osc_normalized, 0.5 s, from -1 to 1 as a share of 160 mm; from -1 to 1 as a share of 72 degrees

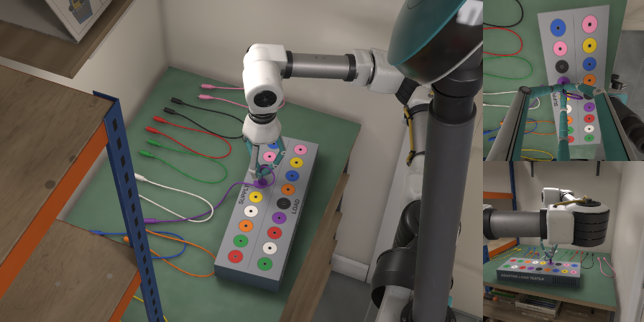R 461 -379 105, 0 0 -100, -88 48 0, 1, tips 0 -7 200, 6 4 200, -7 4 200. Base. Camera 89 587 1486, 24 -56 -79, -92 -39 -1

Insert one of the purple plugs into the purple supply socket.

[0.013, -0.004, -0.121, 0.000, 0.000, 0.000, 0.93, 0.000, 0.000, 0.000, 0.000, 0.000, 0.000, 0.000, 0.000, 0.000, 0.000, 0.000, 0.000]
